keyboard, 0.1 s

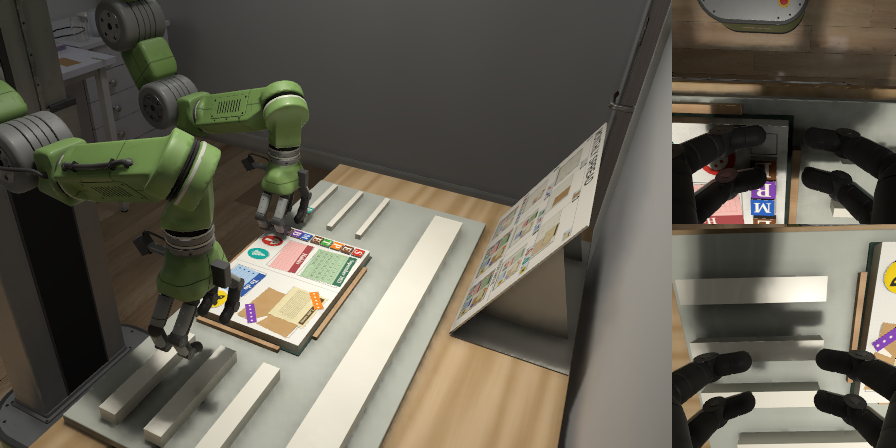R -161 553 583, 0 100 0, 43 0 90, 47, tips 18 -31 131, 18 32 131, -18 32 130, -18 -31 131. L -76 624 977, 0 100 -1, 42 1 91, 27, tips 18 22 130, 18 -21 131, -18 -21 129, -18 22 131. Base. Camera 657, 2 53 85, 100 -5 0

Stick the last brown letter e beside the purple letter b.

L> r8 w1
